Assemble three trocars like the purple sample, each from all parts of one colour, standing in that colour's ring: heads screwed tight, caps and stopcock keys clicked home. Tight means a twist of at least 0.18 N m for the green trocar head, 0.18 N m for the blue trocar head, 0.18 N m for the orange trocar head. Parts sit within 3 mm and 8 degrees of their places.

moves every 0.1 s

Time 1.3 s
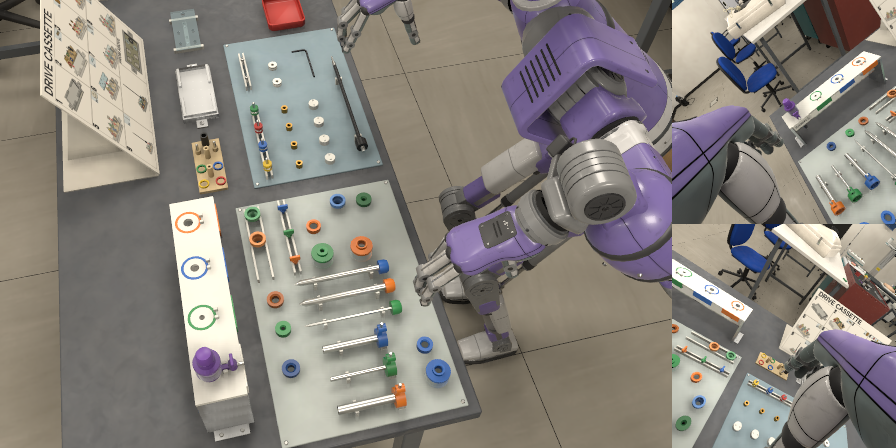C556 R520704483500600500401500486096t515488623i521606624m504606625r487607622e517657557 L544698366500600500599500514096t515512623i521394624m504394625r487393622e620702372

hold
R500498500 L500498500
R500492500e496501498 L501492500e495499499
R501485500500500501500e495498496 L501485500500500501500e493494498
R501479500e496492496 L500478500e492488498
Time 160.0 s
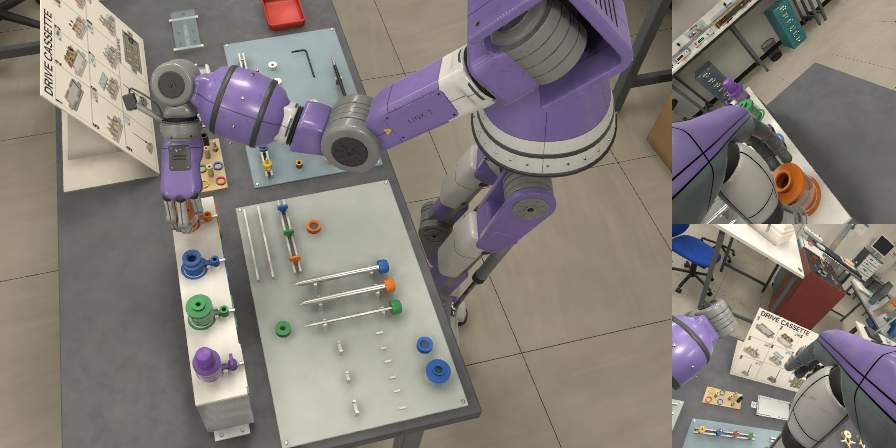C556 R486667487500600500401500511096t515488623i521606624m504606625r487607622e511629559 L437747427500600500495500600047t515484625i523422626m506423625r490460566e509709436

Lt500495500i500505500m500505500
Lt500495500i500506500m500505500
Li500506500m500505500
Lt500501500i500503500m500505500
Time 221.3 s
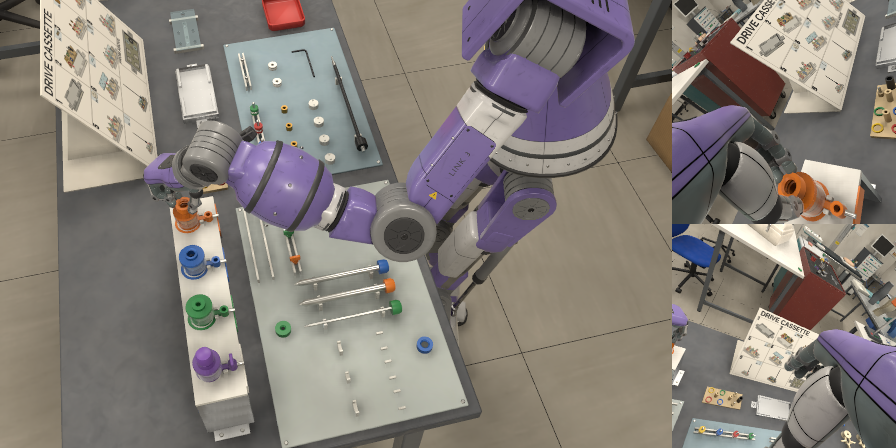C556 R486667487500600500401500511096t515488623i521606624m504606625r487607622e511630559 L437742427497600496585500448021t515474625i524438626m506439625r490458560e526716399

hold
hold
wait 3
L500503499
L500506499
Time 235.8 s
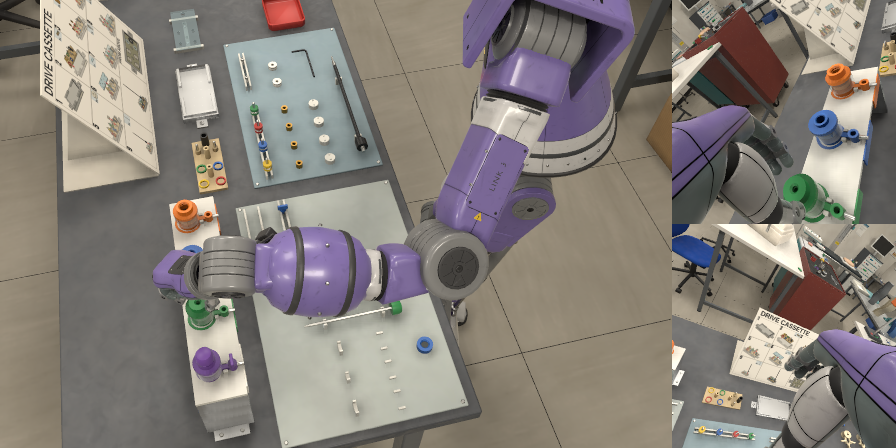C556 R486667487500600500401500511096t515488623i521606624m504606625r487607622e511629559 L448740381500600499585500448037t515479624i524428625m506427625r490460566e538706377

hold
hold
Lt500495500i500504500m500505500
hold
Lt500495500i500504500m500505500
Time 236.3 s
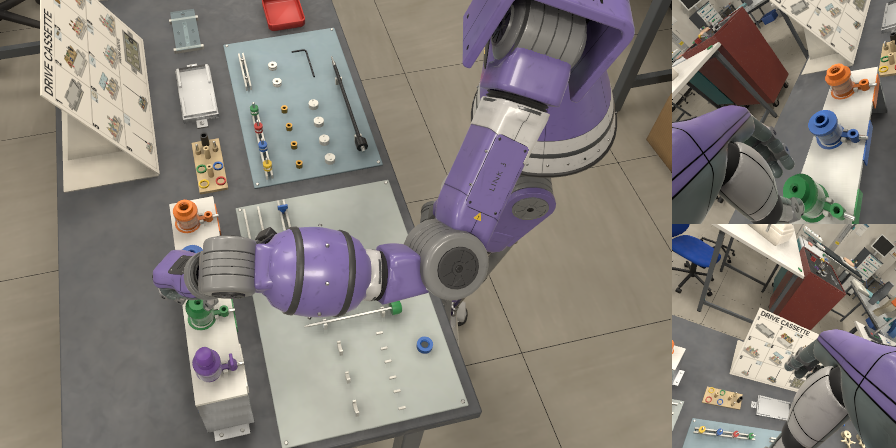C556 R486667487500600500401500511096t515488623i521606624m504606625r487607622e511629559 L448740381500600499585500448029t515475624i524431625m506432625r490460566e538706377

Lt500496500i500504500m500505500
Lt500496500i500504500m500505500
Lt499496500i500504500m500505500
Lt499496500i500504500m500505500
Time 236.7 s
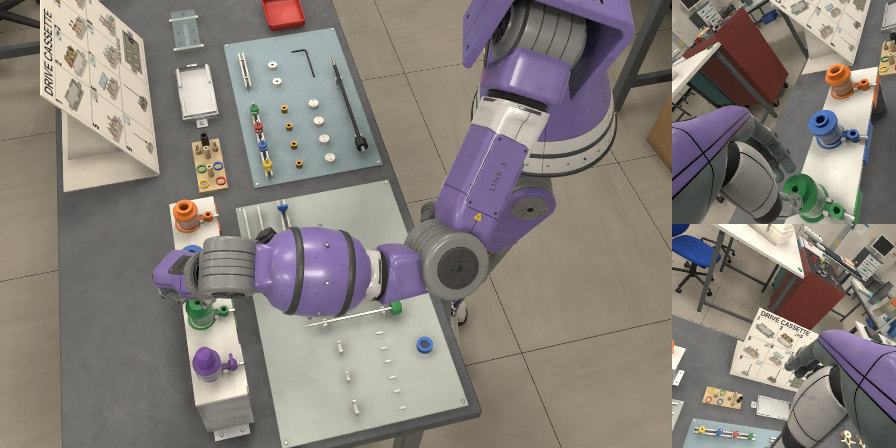C556 R486667487500600500401500511096t515488623i521606624m504606625r487607622e511629559 L448740381500600499585500448020t515471624i524436625m506437625r490460566e538706377

Lt500496500i500504500m500505500
Lt500495500i500504500m500505500
Lt500495500i500504500m500505500
Lt500495500i500504500m500505500
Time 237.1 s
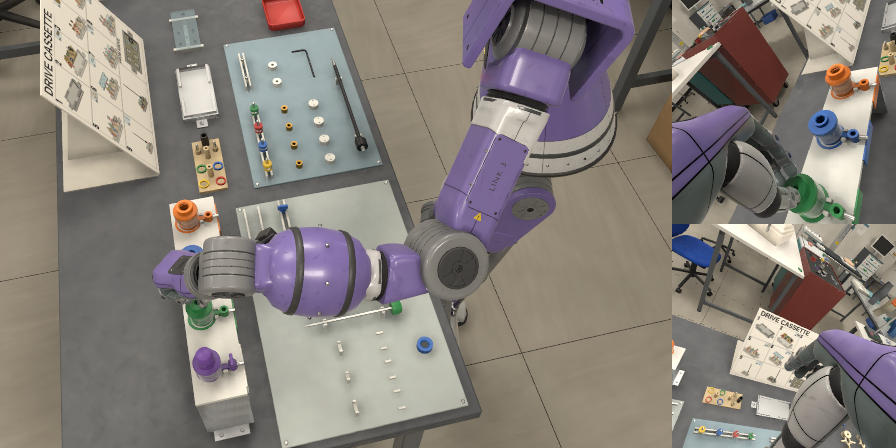C556 R486667487500600500401500511096t515488623i521606624m504606625r487607622e511629559 L448740381500600499585500448007t515465625i524441625m506444626r490460566e538706377

Lt500495500i500504500m500505500
Lt500495500i500504500m500505500
Lt500495500i500505500
Lt500496500i500505500
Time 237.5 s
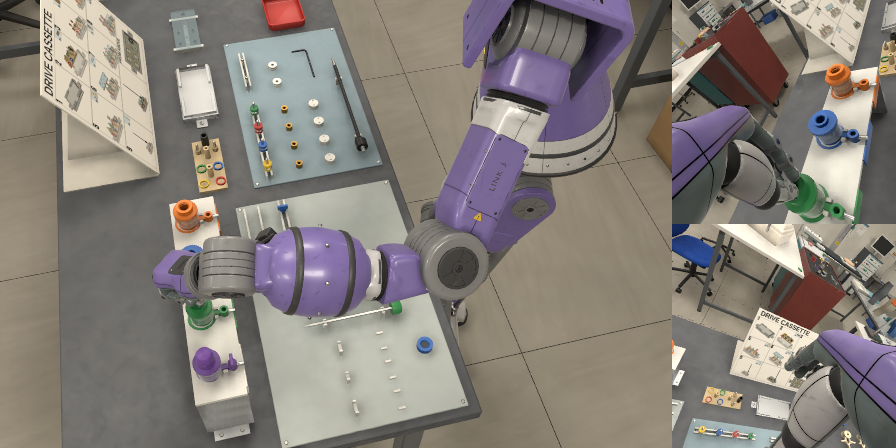C556 R486667487500600500401500511096t515488623i521606624m504606625r487607622e511629559 L448740381500600499585500448000t515459625i524446625m506449626r490460566e538706377

L501500499501499500500t500497499i500501500m500502499
L502502499t500493498i499502499m500504498r500500499
L501506500t501487496i499504498m499506497r500500497
L500508500t500495498i500501499m499502498
